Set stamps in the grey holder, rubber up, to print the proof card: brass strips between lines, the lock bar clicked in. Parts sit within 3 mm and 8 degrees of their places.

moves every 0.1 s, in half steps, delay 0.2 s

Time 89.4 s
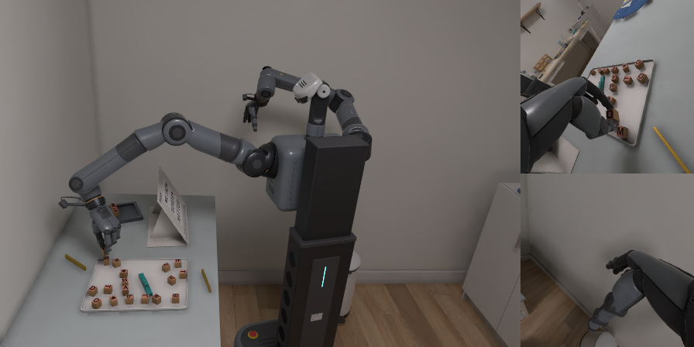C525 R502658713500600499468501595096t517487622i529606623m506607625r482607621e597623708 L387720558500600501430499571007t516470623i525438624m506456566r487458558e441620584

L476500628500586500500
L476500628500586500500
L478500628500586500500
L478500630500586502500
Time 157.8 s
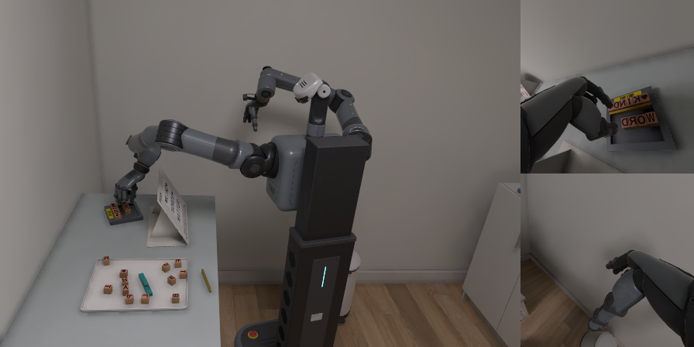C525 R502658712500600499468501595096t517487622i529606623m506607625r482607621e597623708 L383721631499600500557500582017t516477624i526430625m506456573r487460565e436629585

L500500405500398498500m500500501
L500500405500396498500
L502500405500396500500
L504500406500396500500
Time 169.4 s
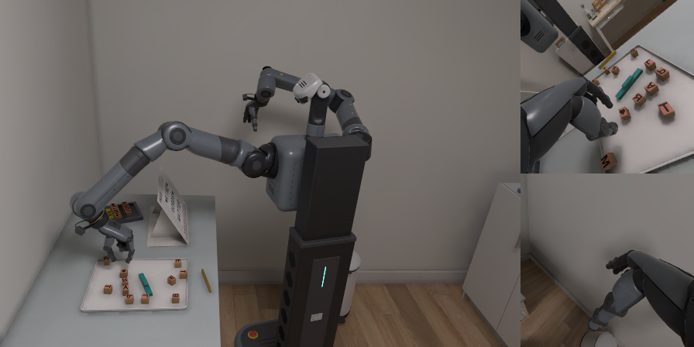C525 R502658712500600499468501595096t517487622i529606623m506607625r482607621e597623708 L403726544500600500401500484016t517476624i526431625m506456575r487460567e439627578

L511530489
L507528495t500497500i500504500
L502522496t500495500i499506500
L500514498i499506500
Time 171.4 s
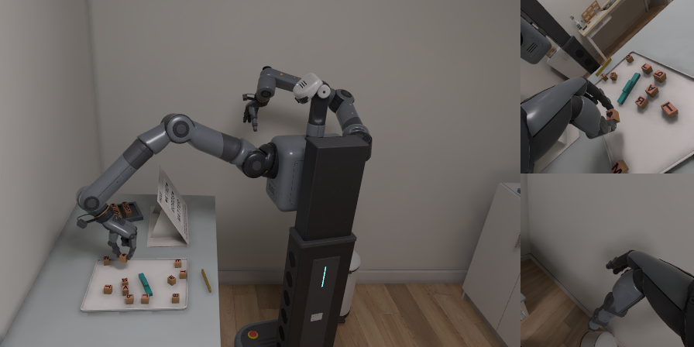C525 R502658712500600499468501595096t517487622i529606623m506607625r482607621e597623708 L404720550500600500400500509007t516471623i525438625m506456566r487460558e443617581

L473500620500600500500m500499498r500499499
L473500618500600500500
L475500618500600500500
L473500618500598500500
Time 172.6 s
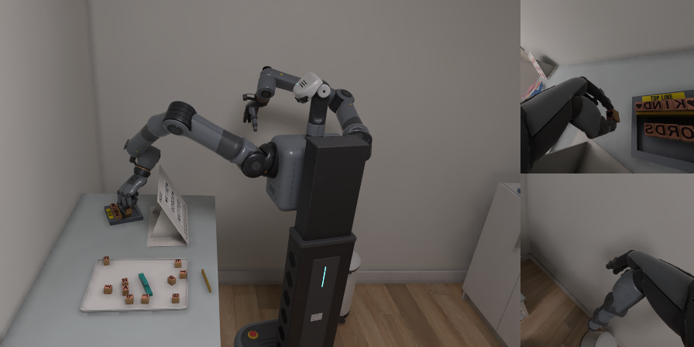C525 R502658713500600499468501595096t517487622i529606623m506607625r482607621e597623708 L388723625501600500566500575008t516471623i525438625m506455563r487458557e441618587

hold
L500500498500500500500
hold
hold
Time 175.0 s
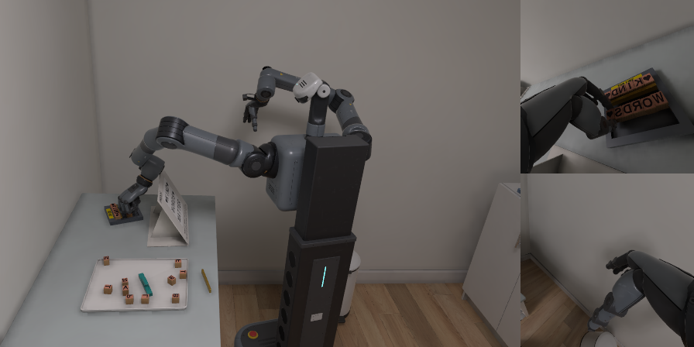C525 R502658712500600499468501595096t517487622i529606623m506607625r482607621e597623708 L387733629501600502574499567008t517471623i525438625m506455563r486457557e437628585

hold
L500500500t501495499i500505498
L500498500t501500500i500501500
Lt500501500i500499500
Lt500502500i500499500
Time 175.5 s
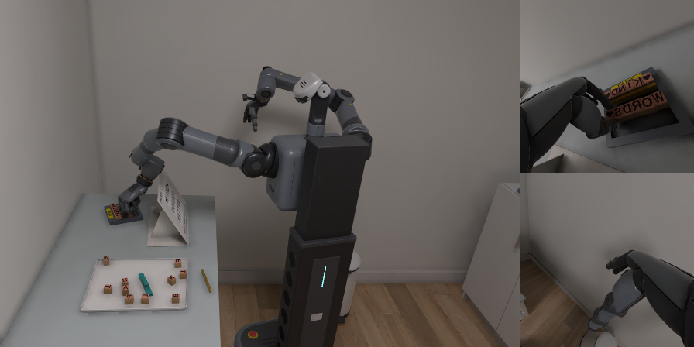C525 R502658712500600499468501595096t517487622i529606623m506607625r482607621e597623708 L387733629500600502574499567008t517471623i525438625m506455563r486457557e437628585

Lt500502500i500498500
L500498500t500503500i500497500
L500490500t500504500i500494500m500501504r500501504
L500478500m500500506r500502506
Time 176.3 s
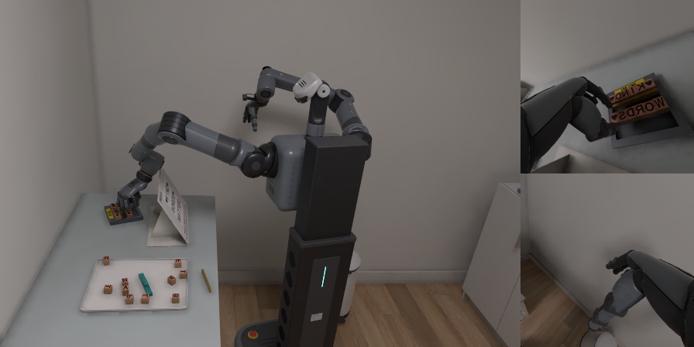C525 R502658712500600499468501595096t517487622i529606623m506607625r482607621e597623708 L387725629500600502574499567018t516477623i526431625m506455570r487459564e440620586

L507484507501484490500r500500502
L510496515502472484500m500500502
L518502520499460478500m500500501
L521502523497454473500
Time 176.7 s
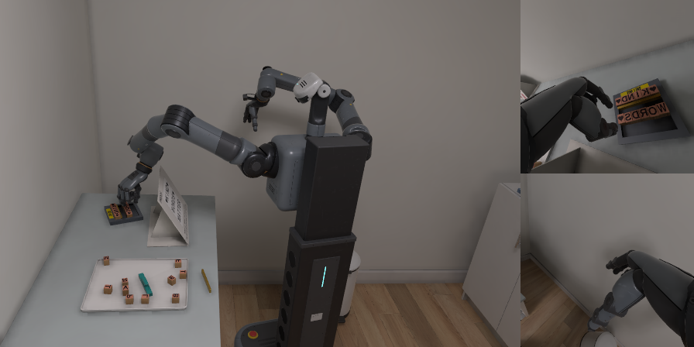C525 R502658712500600499468501595096t517487622i529606623m506607625r482607621e597623708 L389720631507600502566494575017t516477623i526431625m506456574r487460566e440620586

L521502523496452471500
L523502523494452471500
L525504525492452469500
L525504525490454470500e483582540
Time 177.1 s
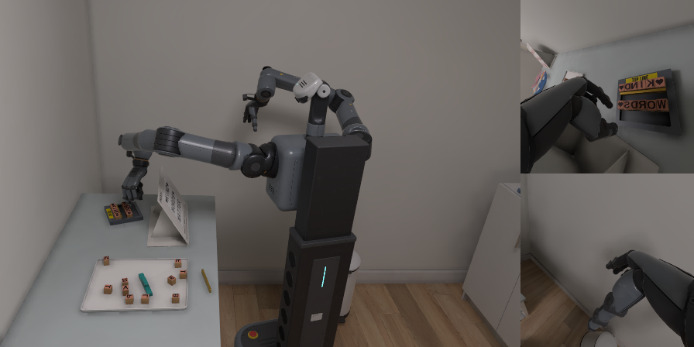C525 R502658712500600499468501595096t517487622i529606623m506607625r482607621e597623708 L394721636526596505533486593017t516477623i526431625m506456575r487460567e433641586

Re500502500 L522504521489462474500e488548545
Re498502500 L518502518489470478500e492516545
Re500500500 L516500514490474481500e494494548
Re498500500 L514502514490474481500e496482550
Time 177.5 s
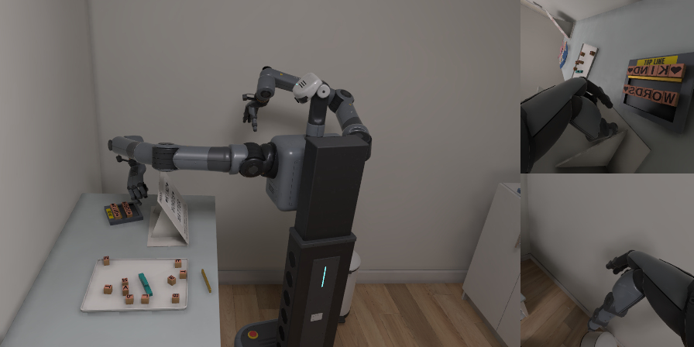C525 R502658712500600499468501595096t517487622i529606623m506607625r482607621e597623708 L399721641543590508503490599017t516477623i526431625m506456575r487460567e430652594

Re498500500 L515506512490476483500e498482552
L513510510490480487500e501488544
L512518503493488491500e501498526
L508522499
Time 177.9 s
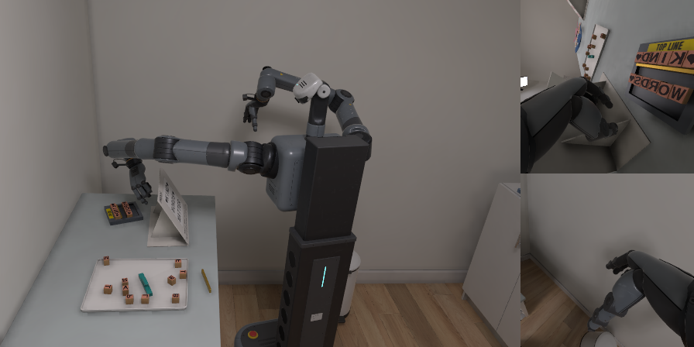C525 R502658712500600499468501595096t517487622i529606623m506607625r482607621e597623708 L402722644552585509485498599017t516477623i526431625m506456575r487460567e430649605

L506520499
L504512499500500500500
hold
hold
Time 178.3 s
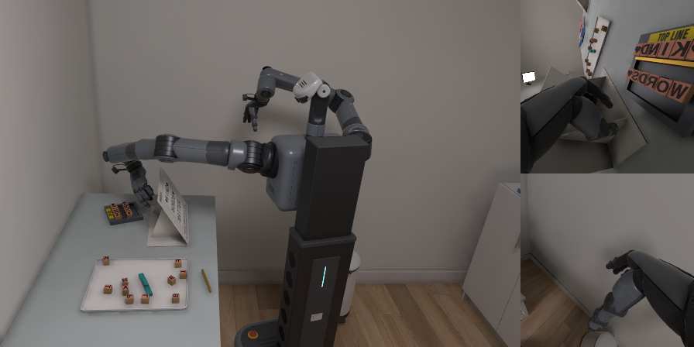C525 R502658712500600499468501595096t517487622i529606623m506607625r482607621e597623708 L404726644554584509483500598017t516477623i526431625m506456575r487460567e430650606

L500500500
hold
L502500500
L504502500
L510504501
L518508502
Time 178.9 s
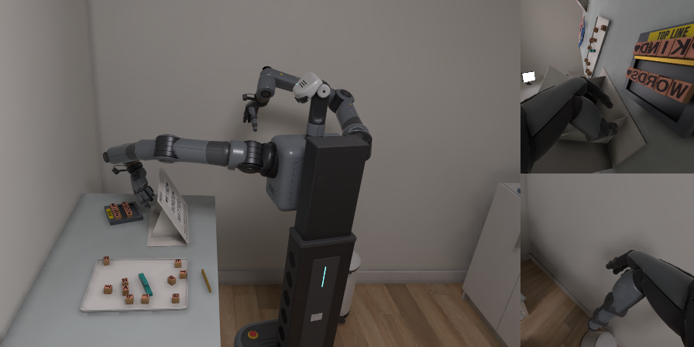C525 R502658712500600499468501595096t517487622i529606623m506607625r482607621e597623708 L404726644554584509483500598017t516477623i526431625m506456575r487460567e430650606

L524510503
L526512505
L526512505
L524510503
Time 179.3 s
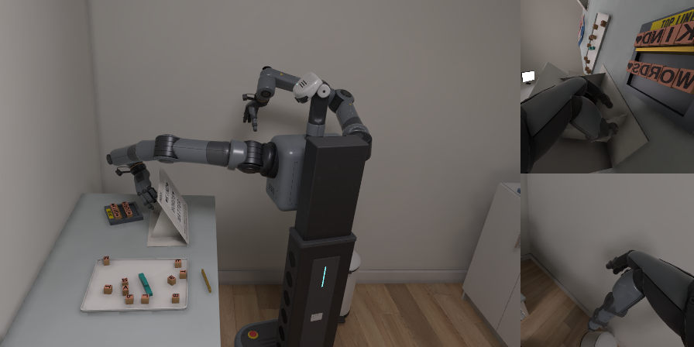C525 R502658712500600499468501595096t517487622i529606623m506607625r482607621e597623708 L409728645554584509483500599017t516477623i526431625m506456575r487460567e430650605

L518508502t500496501i499505500
L512506501i499506500
L508504503t500496500i499506499
Lt500495500i499506500
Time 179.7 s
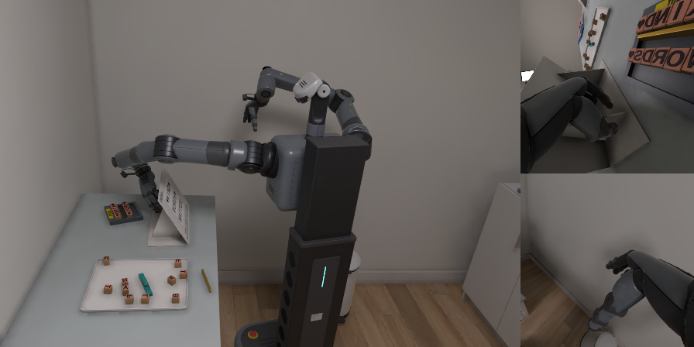C525 R502658712500600499468501595096t517487622i529606623m506607625r482607621e597623708 L413730645554584509483500598013t516475624i525434625m506456575r487460567e430650604

Lt500494500i499506500
hold
Lt500495500i499506500
Lt500494500i499506500
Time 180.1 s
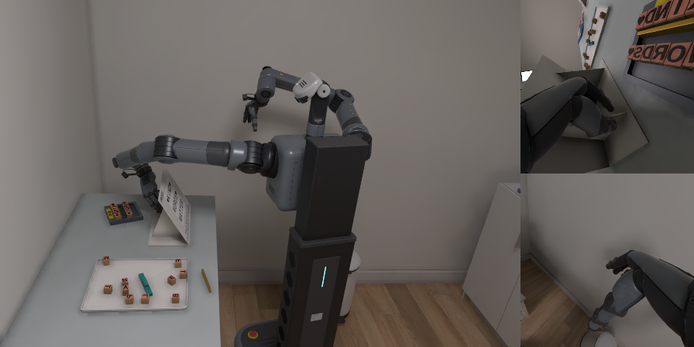C525 R502658712500600499468501595096t517487622i529606623m506607625r482607621e597623708 L413730646554584509483500598004t517469624i525441625m506456575r487460567e430650604

Lt500494500i499506500
Lt500494499i499506499
Lt501496498i500504498
Lt501494498i499506497m500500497r500500497
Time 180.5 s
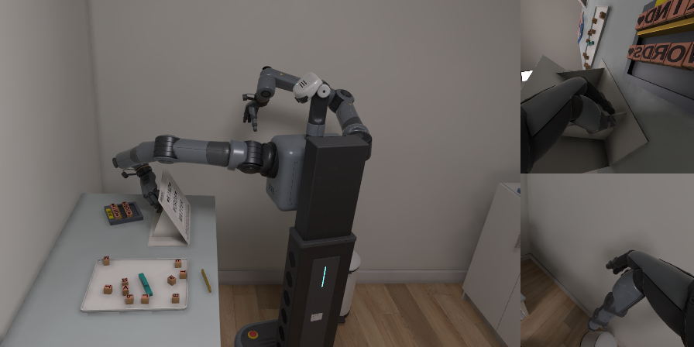C525 R502658712500600499468501595096t517487622i529606623m506607625r482607621e597623708 L413730646554584509483500598000t516464624i524447626m506456575r487460567e430650604

Lt501494498
Lt501493498i500507498m500500497r500500497
Lm500500497r500500497
L502498500m500500497r500500497
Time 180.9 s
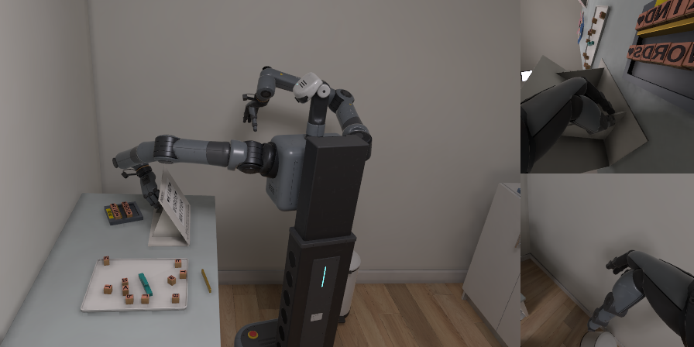C525 R502658712500600499468501595096t517487622i529606623m506607625r482607621e597623708 L413731646554584509483500598000t517463623i524448625m506456572r487460564e430650604

L506498501500502500500m500500497r500500497
L512498501500504500500
L516498502500506502500m500500497r500499498
L520498504500508502500
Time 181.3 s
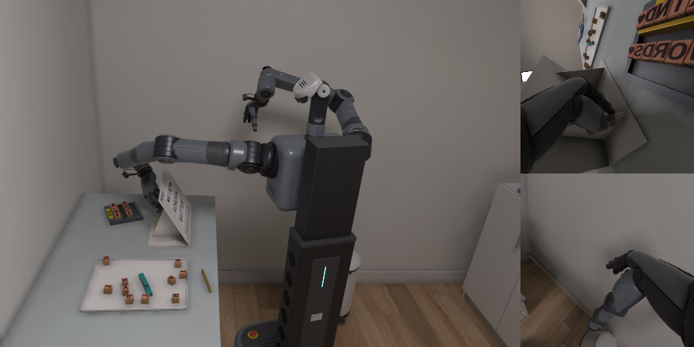C525 R502658712500600499468501595096t517487622i529606623m506607625r482607621e597623708 L414730646554584509484500599000t517463623i524448625m506456569r487460560e430649603

L522500505500510500500
L522500505500510500500m500499498r500499498
L522498505498508500500
L522498505498508500500
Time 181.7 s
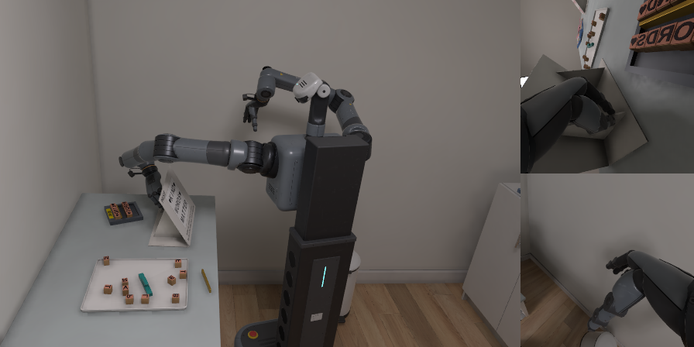C525 R502658712500600499468501595096t517487622i529606623m506607625r482607621e597623708 L419730647554584505491500600000t517463623i524448625m506455566r487458558e430648603

L524500505500508500500
L524500505500508500500
L522498505500510500500
L522498505500510498500
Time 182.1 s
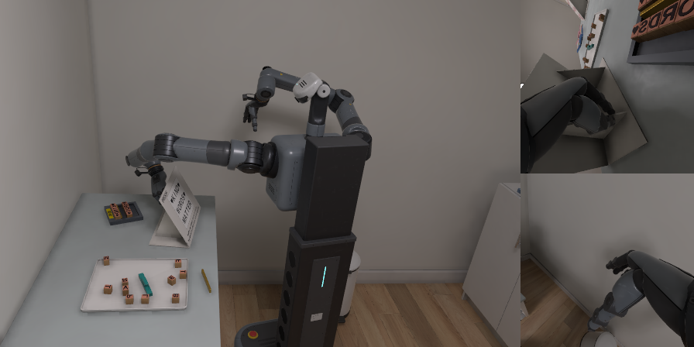C525 R502658712500600499468501595096t517487622i529606623m506607625r482607621e597623708 L424730648554584501497501600000t517463623i524448625m506455565r487458558e430648603

L522498505498508498500
L522500505498508500500
L520500504500508500500
L516498504500506500500
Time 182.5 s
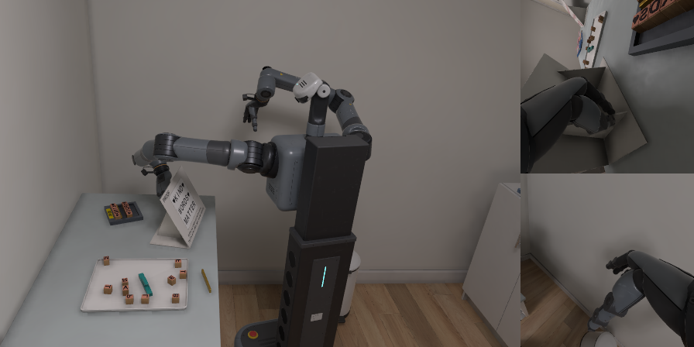C525 R502658712500600499468501595096t517487622i529606623m506607625r482607621e597623708 L429730648554584496504502600000t517463623i524448625m506455565r487458557e430648604

L512498503500504500500
hold
hold
hold
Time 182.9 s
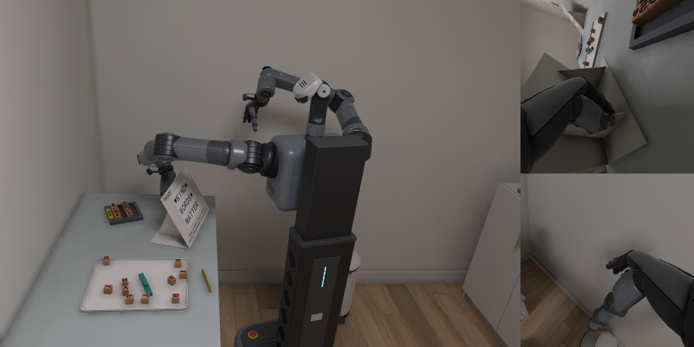C525 R502658712500600499468501595096t517487622i529606623m506607625r482607621e597623708 L430730649554584495506502600000t517463623i524448625m506455565r487458557e430648604

L500498500t500496499i500504499
L500496500t500499500i500501500
Lt500501500i500499500
Lt500502500i500499500
L498498500t500502500i500498500
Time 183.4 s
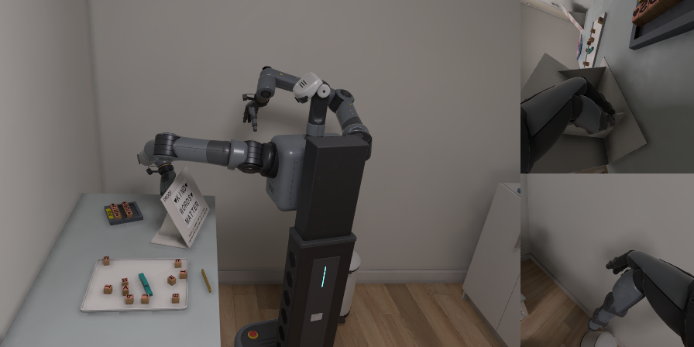C525 R502658712500600499468501595096t517487622i529606623m506607625r482607621e597623708 L430730649554584495506502600000t516464624i524447625m506455565r487458557e430648604

L492496501t500503500i500497500
L482488502t500507500i501490500m500501503r500501503
L469482504t500512500i501486500m500501505r500501505
L461478505i501486500m500501507r500501505
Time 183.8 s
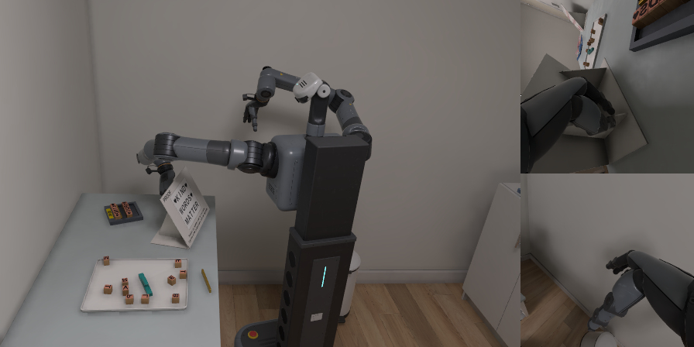C525 R502658712500600499468501595096t517487622i529606623m506607625r482607621e597623708 L428729649554584495506502600002t516468624i524444625m506455565r487458558e430648604

L459478505500500502500t501506500m500500506r500501505
L461478505499498508500m500500505r500501504
L466480502498494516500r500501503
L470482498497492522500r500500502
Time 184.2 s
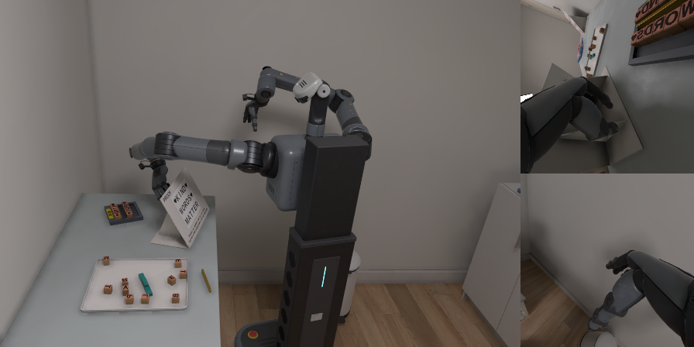C525 R502658712500600499468501595096t517487622i529606623m506607625r482607621e597623708 L420724650552585495506502600017t517477624i526430625m506456573r487460564e430647606

L472486495495488526500t500501500
L473494493493484527500i500499500
L469500488490480529500
L467504486490478529500t500501500
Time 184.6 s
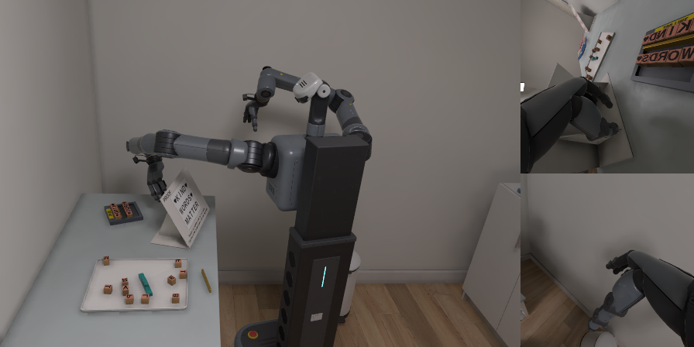C525 R502658712500600499468501595096t517487622i529606623m506607625r482607621e597623708 L412722649534594496494507600019t517478624i526430625m506456575r487460566e430645605

L468506484490476529500
L468506482490476529500
L468506482490476529500
L468506484492474529500
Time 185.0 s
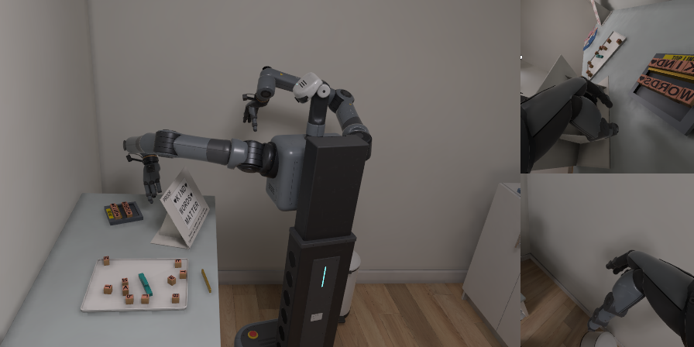C525 R502658712500600499468501595096t517487622i529606623m506607625r482607621e597623708 L404723646514599493475511596019t517478624i526429625m506456575r487460566e430645604

L468506484496474530500
L468506484496476530500
L468508484498476530500
L469516486499476528500
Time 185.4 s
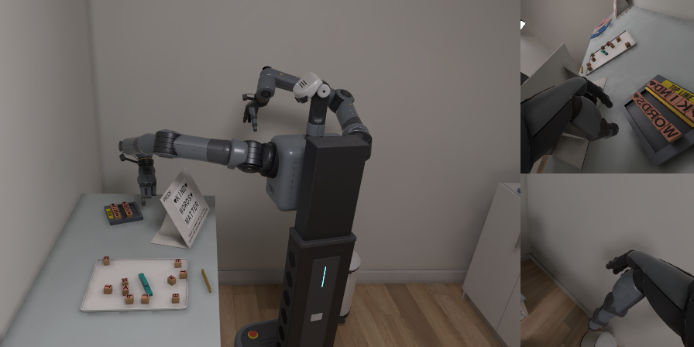C525 R502658712500600499468501595096t517487622i529606623m506607625r482607621e597623708 L397724642497599491457507590019t517478624i526429625m506456575r487460566e430645603

L471520486501478526500
L479518489502484520500
L487510492501490512500
hold
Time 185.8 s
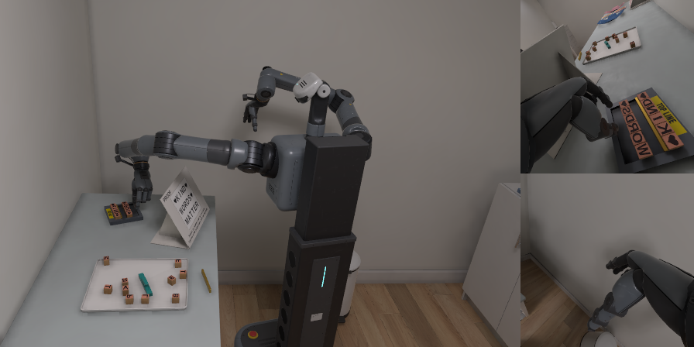C525 R502658712500600499468501595096t517487622i529606623m506607625r482607621e597623708 L390728639479597488442497582019t517478624i526429625m506456575r487460566e430646603

L500500500500498502500
hold
L500500500
hold
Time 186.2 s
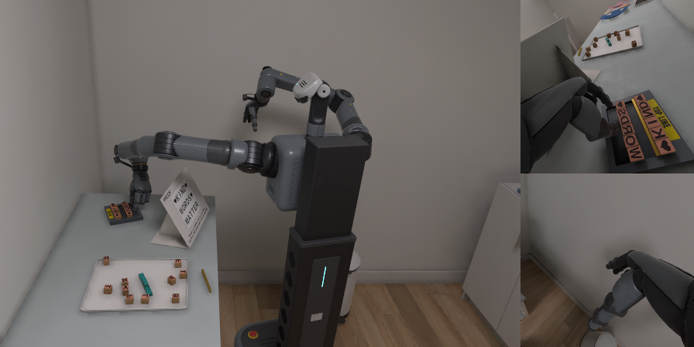C525 R502658712500600499468501595096t517487622i529606623m506607625r482607621e597623708 L390729639478597488441497581019t517478624i526429625m506456575r487460566e430646603

L504504502
L508508503502500502500
L508514503
L504520500
L502524500
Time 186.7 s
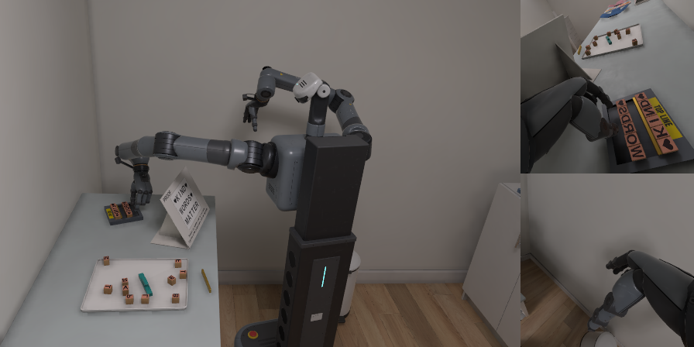C525 R502658712500600499468501595096t517487622i529606623m506607625r482607621e597623708 L391731640477597489441495581019t517478624i526429625m506456575r487460566e430646603

L500524500
L496516498
L493506495
L485500492
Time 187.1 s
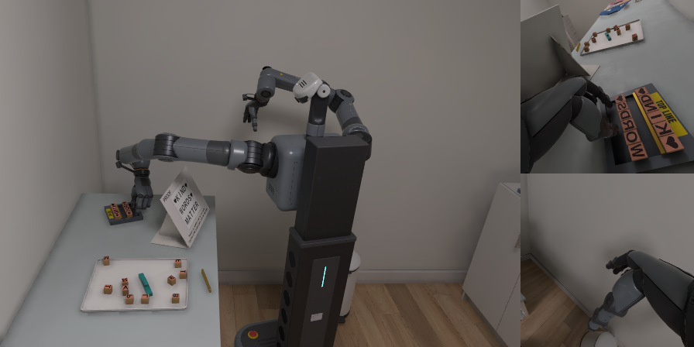C525 R502658712500600499468501595096t517487622i529606623m506607625r482607621e597623708 L391735640477597488441496580019t517478624i526429625m506456575r487460566e430649604

L479500489
L479500489
L481500490
hold
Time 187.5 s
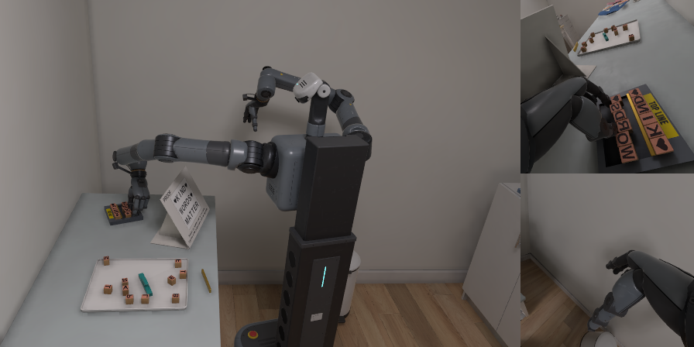C525 R502658712500600499468501595096t517487622i529606623m506607625r482607621e597623708 L387735638477597489441496581019t517478624i526429625m506456575r487460566e430649604

L500500500
L513500508
L523498513
L525498513
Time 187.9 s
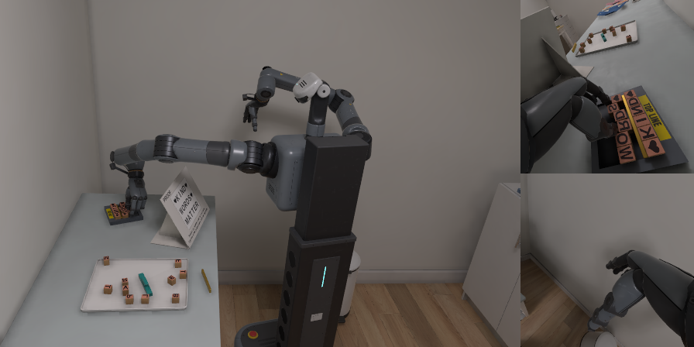C525 R502658712500600499468501595096t517487622i529606623m506607625r482607621e597623708 L387735638477597489441495581019t517478624i526429625m506456575r487460566e430649604

L520498515e501492504
L506500519
L495500524
L490500517
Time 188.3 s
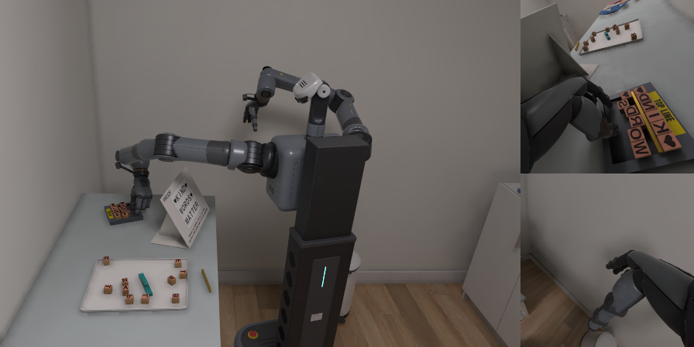C525 R502658712500600499468501595096t517487622i529606623m506607625r482607621e597624708 L390735641477597489441495581019t517478624i526429625m506456575r487460566e430649606

L489500509
L486498498
L483500492
L479500489
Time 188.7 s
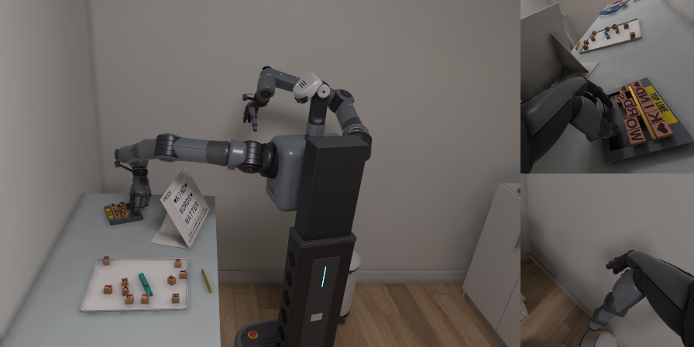C525 R502658712500600499468501595096t517487622i529606623m506607625r482607621e597623708 L387735643477597489441495581019t517478624i526429625m506456575r487460566e430650608

L479500489
L487500492
hold
L506498503
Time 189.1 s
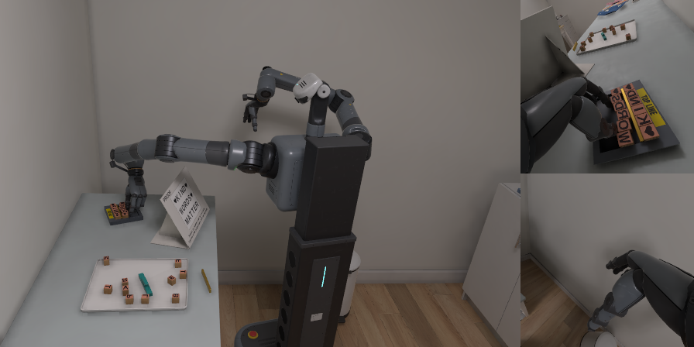C525 R502658712500600499468501595096t517487622i529606623m506607625r482607621e597623708 L384735641477597489441495580019t517478624i526429625m506456575r487460566e430651609

L517498508
L525500513
L524500515
L512500518
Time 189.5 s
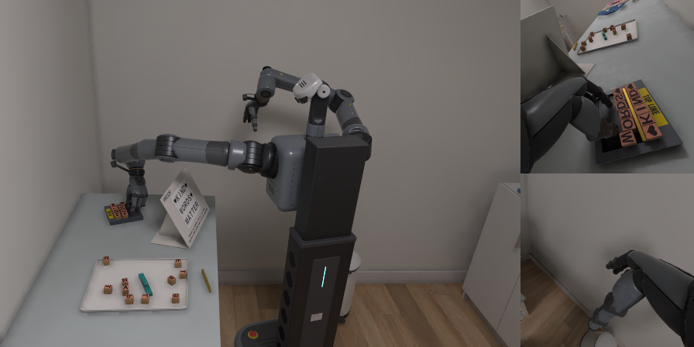C525 R502658712500600499468501595096t517487622i529606623m506607625r482607621e597623708 L387735643477597489441495581019t517478624i526429625m506456575r487460566e430651608

L500500520
L494500519
L490500515
L487500504
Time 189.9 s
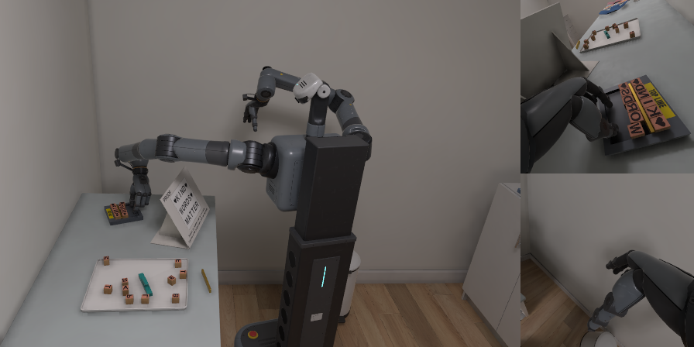C525 R502658712500600499468501595096t517487622i529606623m506607625r482607621e597623708 L387735647477597488441496581019t517478624i526429625m506456575r487460566e430652611

L484498496
L481498490
L477500487
L481500490
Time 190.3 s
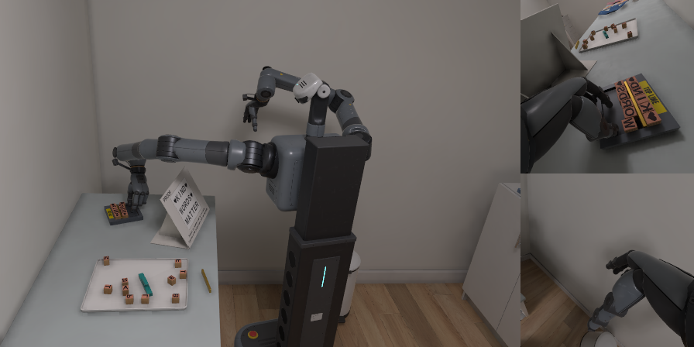C525 R502658712500600499468501595096t517487622i529606623m506607625r482607621e597623708 L383735646477597489441495581019t517478624i526429625m506456575r487460566e430653613

L489500495
L496500498
hold
hold
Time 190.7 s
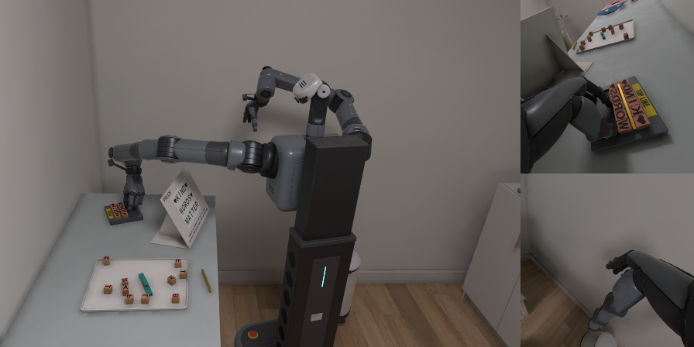C525 R502658712500600499468501595096t517487622i529606623m506607625r482607621e597623708 L381735645477597489441495581019t517478624i526429625m506456575r487460566e430654614

hold
L502498500
L506496503
L506486503
L502472502
L500456500
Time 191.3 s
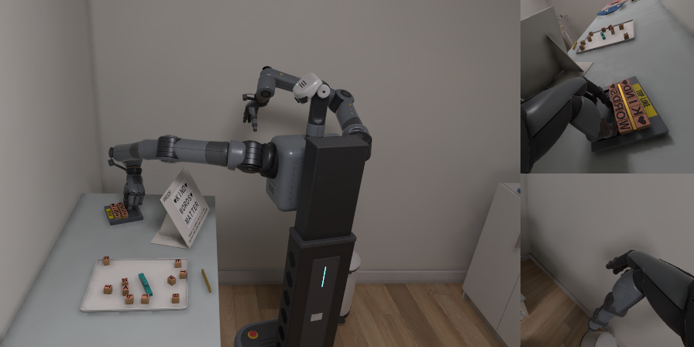C525 R502658712500600499468501595096t517487622i529606623m506607625r482607621e597623708 L382735645477597489441495581019t517478624i526429625m506456575r487460566e430653613

L502448500
L502456498
L500470498
hold
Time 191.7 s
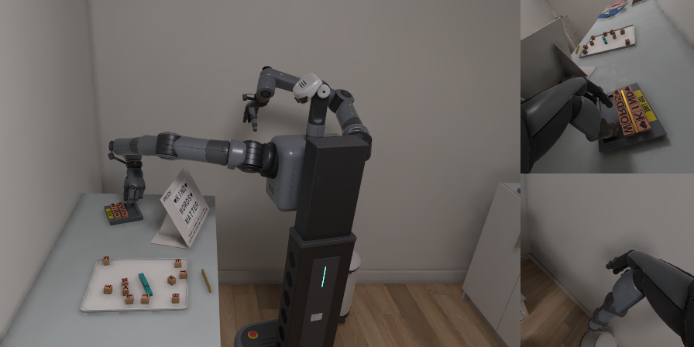C525 R502658712500600499468501595096t517487622i529606623m506607625r482607621e597623708 L382725645477597489441495581019t517478624i526429625m506456575r487460566e430648610

L500496502
hold
hold
hold
